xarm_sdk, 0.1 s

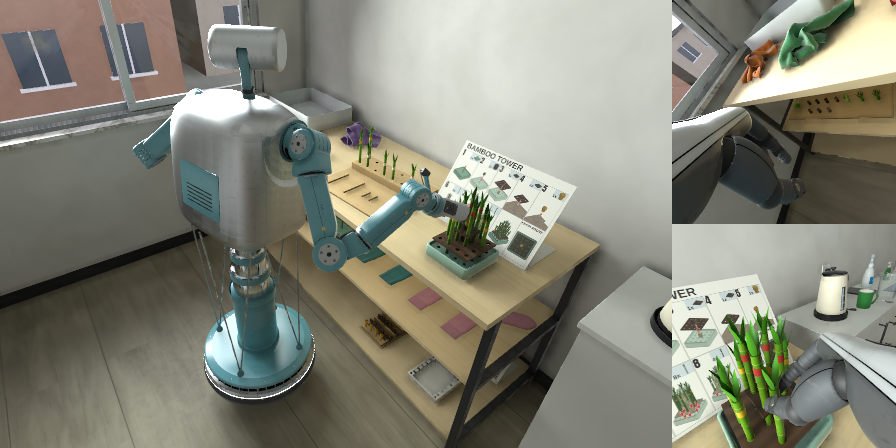R 338 -594 179, 67 18 -71, 26 -97 0, 1, tips 16 35 125, 16 56 125, 6 46 63. L 325 500 58, 0 0 -100, -82 -57 0, 12, tips 15 -27 124, 15 -67 125, 6 -43 74. Base. Camera -726 -954 879, 65 50 -57, 62 -78 2
right.set_servo_cartesian([337.9, -594.4, 178.9, -179.8, -44.4, 15.0])
right.set_gripper_position(11)
right.move_thumb(16.4, 34.6, 124.6)
right.move_index(16.2, 56.1, 125.4)
right.move_middle(6.5, 45.7, 63.1)
left.set_servo_cartesian([324.9, 499.9, 58.4, -179.9, -0.2, -55.1])
left.set_gripper_position(110)
left.move_thumb(15.4, -27.5, 124.1)
left.move_index(15.2, -66.8, 125.5)
left.move_middle(6.2, -43.1, 73.6)
base.move(0.0, 0.0, 0.0)

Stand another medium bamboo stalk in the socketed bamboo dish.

right.set_servo_cartesian([337.9, -594.4, 173.3, -179.8, -44.4, 15.0])
right.set_gripper_position(0)
right.move_thumb(17.1, 46.1, 120.8)
right.move_index(18.3, 45.5, 121.7)
right.move_middle(6.5, 45.6, 62.9)
left.set_gripper_position(112)
left.move_thumb(15.5, -27.7, 124.1)
left.move_index(15.1, -65.6, 125.5)
left.move_middle(6.1, -43.3, 73.9)
base.move(0.0, -0.1, 0.0)
